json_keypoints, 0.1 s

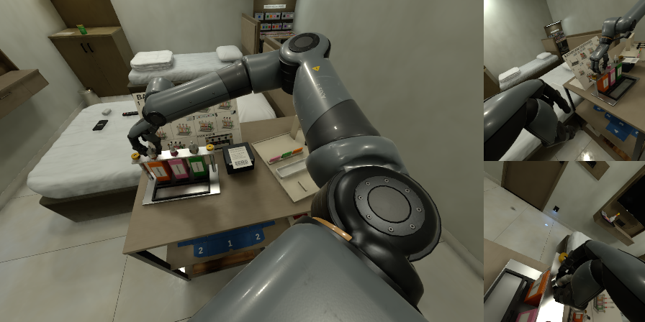R 626 -47 166, -1 -1 -100, 63 77 -1, 27, tips 16 24 123, 25 68 125, 6 67 124, -13 40 62. L 617 356 304, -16 -30 -94, -68 72 -12, 12, tips 17 -26 124, 25 -67 125, 6 -44 75, -13 -40 66. Base. Head -38 48. Camera 112 -48 564, 53 -41 -74, -62 -79 0
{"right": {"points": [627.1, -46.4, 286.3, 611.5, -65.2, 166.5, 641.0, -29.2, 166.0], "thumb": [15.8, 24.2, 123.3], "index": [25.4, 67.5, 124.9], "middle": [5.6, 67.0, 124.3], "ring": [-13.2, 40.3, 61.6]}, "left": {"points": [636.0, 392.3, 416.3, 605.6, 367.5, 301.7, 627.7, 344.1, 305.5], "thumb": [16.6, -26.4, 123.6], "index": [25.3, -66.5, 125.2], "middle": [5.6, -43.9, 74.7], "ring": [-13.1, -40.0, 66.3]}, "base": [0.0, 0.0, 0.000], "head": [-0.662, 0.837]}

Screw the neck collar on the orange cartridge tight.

{"right": {"points": [625.4, -45.8, 286.1, 612.5, -55.2, 166.1, 639.2, -37.7, 166.1], "thumb": [18.3, 41.8, 119.1], "index": [24.4, 56.7, 121.9], "middle": [5.6, 60.2, 121.3], "ring": [-13.2, 40.3, 58.6]}, "left": {"points": [636.1, 392.0, 416.5, 605.8, 367.3, 301.9, 627.8, 343.9, 305.6], "thumb": [17.4, -26.3, 123.6], "index": [25.6, -65.7, 125.2], "middle": [5.6, -43.4, 74.9], "ring": [-13.2, -40.0, 66.1]}}
